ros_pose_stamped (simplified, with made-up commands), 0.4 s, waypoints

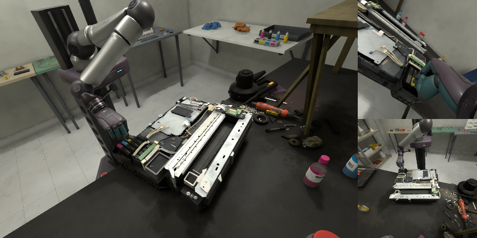R 453 -151 115, 23 0 -97, 97 -1 23, 0, tips 21 43 81, 18 44 123, 6 44 74, -10 40 66, -23 39 60. Base. Camera 954 -385 583, -53 57 -63, 79 61 -11
pose: {position: {x: 0.4534, y: -0.1512, z: 0.1151}, orientation: {x: 0.705, y: 0.700, z: 0.082, w: 0.079}}
gripper: {position: 0.0000}
thumb: {thumb_x: 0.0207, thumb_y: 0.0435, thumb_z: 0.0806}
index: {index_x: 0.0178, index_y: 0.0442, index_z: 0.1233}
middle: {middle_x: 0.0060, middle_y: 0.0438, middle_z: 0.0745}
ring: {ring_x: -0.0100, ring_y: 0.0400, ring_z: 0.0659}
little: {little_x: -0.0227, little_y: 0.0388, little_z: 0.0597}
base: {forward: 0.0000, left: 0.0000, turn_left: 0.000}

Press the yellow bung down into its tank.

pose: {position: {x: 0.4532, y: -0.1640, z: 0.1251}, orientation: {x: 0.706, y: 0.701, z: 0.070, w: 0.075}}
thumb: {thumb_x: 0.0207, thumb_y: 0.0439, thumb_z: 0.0807}
index: {index_x: 0.0167, index_y: 0.0509, index_z: 0.1255}
middle: {middle_x: 0.0060, middle_y: 0.0437, middle_z: 0.0748}
ring: {ring_x: -0.0098, ring_y: 0.0399, ring_z: 0.0664}
little: {little_x: -0.0222, little_y: 0.0384, little_z: 0.0598}
base: {forward: -0.0002, left: -0.0006, turn_left: -0.001}
